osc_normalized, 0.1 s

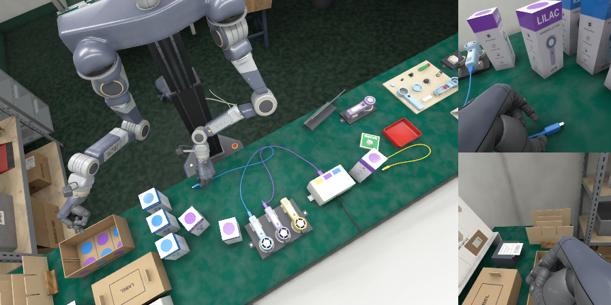R 419 -525 306, 71 -3 -71, -6 -100 -1, 0, tips 21 44 80, 17 46 124, 7 44 74, -10 40 66, -22 39 60. L 321 -113 42, 2 -40 -92, -100 -5 0, 12, tips 15 -27 124, 15 -66 126, 6 -44 74, -10 -40 66, -21 -39 59. Base. Camera 766 -14 1111, -44 7 -90, 39 91 -12

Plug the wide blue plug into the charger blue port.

[0.000, 0.000, 0.000, 0.000, 0.000, 0.000, 1.00, 0.000, 0.000, 0.000, 0.000, 0.000, 0.000, 0.000, 0.000, 0.000, 0.000, 0.000, 0.000, 0.000, 0.000, 0.000, -0.001, -0.023, -0.040, 0.000, 0.000, 0.000, 0.74, 0.000, 0.000, 0.000, 0.000, 0.000, 0.000, 0.000, 0.000, 0.000, 0.000, 0.000, 0.000, 0.000, 0.000, 0.000, 0.000, 0.000, 0.000]
